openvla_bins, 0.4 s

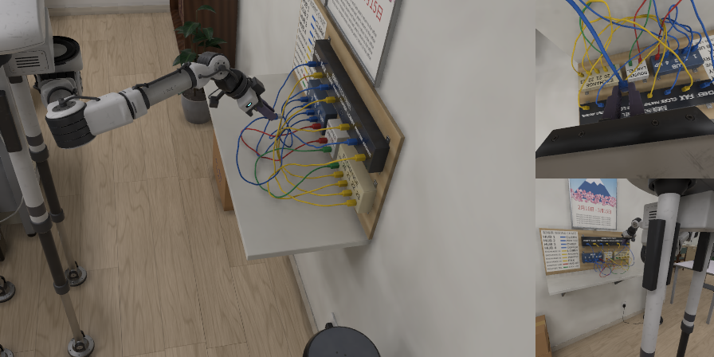R 7 -176 1506, 62 44 65, -23 -69 69, 14. Base. Camera 1988, 8 -72 -69

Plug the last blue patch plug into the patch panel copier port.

195 116 147 129 128 128 0 128 128 128
